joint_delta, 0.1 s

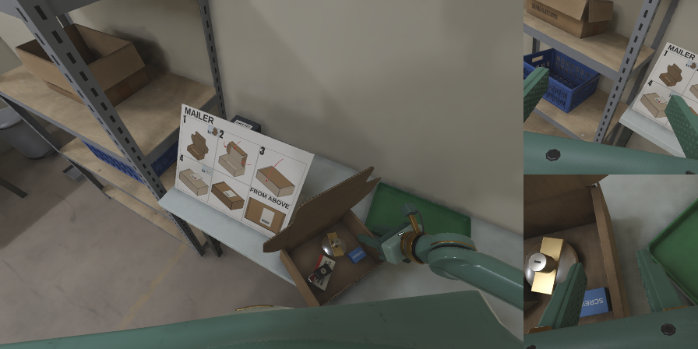R joints -27 60 -17 115 35 -31 -152, 313 -333 81, 56 25 -79, 40 -91 0, 48. L joints -46 5 66 121 -75 68 -93, 196 492 326, 98 -16 -10, -15 -99 6, 110. Torso joints 466. Base. Camera 102 -7 694, 58 -6 -81, -10 -100 0

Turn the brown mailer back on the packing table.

R541499442462463531520500 B500500500
